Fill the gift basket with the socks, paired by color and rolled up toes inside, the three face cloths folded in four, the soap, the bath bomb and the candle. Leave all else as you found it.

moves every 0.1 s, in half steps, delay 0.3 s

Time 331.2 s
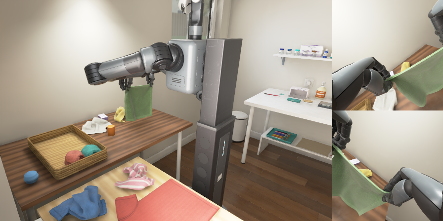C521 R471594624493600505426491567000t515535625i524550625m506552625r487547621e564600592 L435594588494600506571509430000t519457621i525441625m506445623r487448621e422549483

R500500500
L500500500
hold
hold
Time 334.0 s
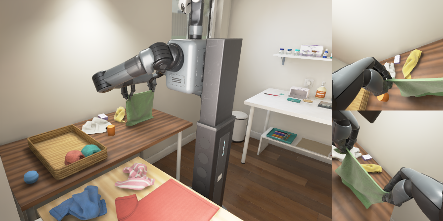C521 R475604619500600500416500554000t515535625i524551625m506552625r487547621e571600590 L440608583500600500596500472000t518457621i525442625m506444623r487448621e426560492

R517522494 L518518492
R517524494 L518518492
R517524494 L516516493
R517520494 L516516493
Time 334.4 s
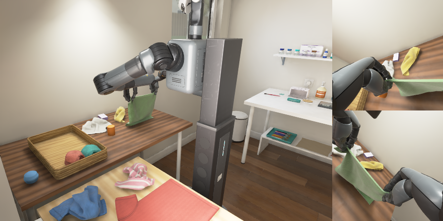C521 R479610618500600500416500554000t515535625i524551625m506552625r487547621e578601586 L444612581500600500596500472000t518457621i525442625m506444623r487448621e428563492

R510512495 L510510495
hold
R500502500
hold
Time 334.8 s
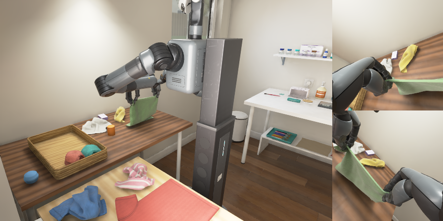C521 R482614617500600500416500554000t515535625i524551625m506551625r487547621e582601584 L447615580500600500596500472000t518457621i525442625m506444623r487448621e429565492

hold
hold
hold
hold
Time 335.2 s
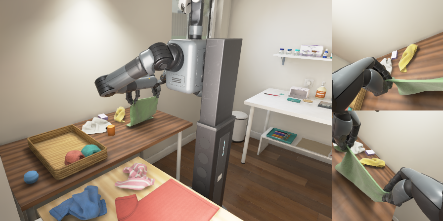C521 R482614617500600500416500554000t515535625i524551625m506551625r487547621e583601583 L447615580500600500596500472000t518457621i525442625m506444623r487448621e429566492

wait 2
R507508494 L505508493
R513516490 L511516489500502500500
R516520487500502500500 L514518486500504500500
R514520486 L512518485500504500500
R513520488500502500500 L512520485500504500500
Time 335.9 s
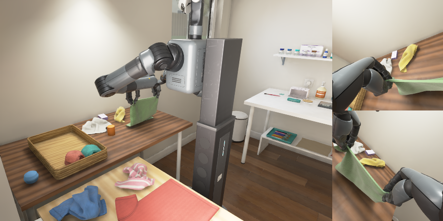C521 R483616616500600500416500554000t515535625i524551625m506551625r487547621e585601582 L448617580500600500596500471000t518457621i525442625m506444623r487448621e429566492

R513520488 L512520485500504500500e499500491
R513520488498502499500 L511518487500504500500
R514520486 L513518488498504499500
R514520486499504497500 L514518486499506497500
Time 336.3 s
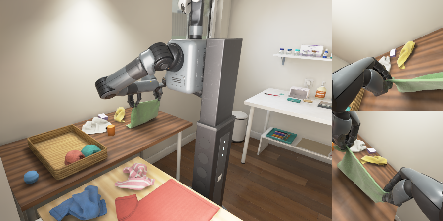C521 R486620613500600500416500555000t515535625i524551625m506552625r487547621e589600578 L451621577500600500595500468000t518457622i525442625m506444623r487448621e429567489

R516520487499504497500 L514518486499508497500
R513520488499504497500 L512518485499506497500
R514520486499504497500 L512518485500506496500
R514520486497506497500 L512518485500506496500
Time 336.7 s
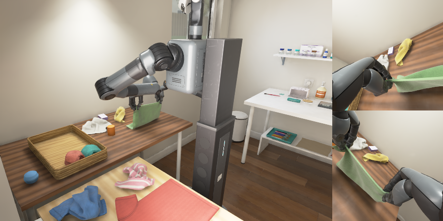C521 R489624610501600499418501557000t515535625i524550625m506552625r487547621e593600575 L454625574501600499593499464000t518457622i525442625m506444623r487448621e430568487

R514520486497506497500 L512518485499508497500
R514520486499504497500 L512520485499508497500
R513518488499504497500 L511518487499506497500
R507512492 L507510492499504497500
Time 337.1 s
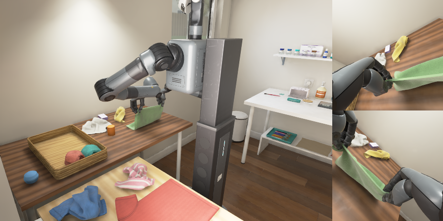C521 R492628607503600498420503559000t515535625i524550625m506552625r487547621e595599572 L456628571503600499592497460000t518457622i525442625m506444623r487448621e430568485

hold
hold
hold
hold
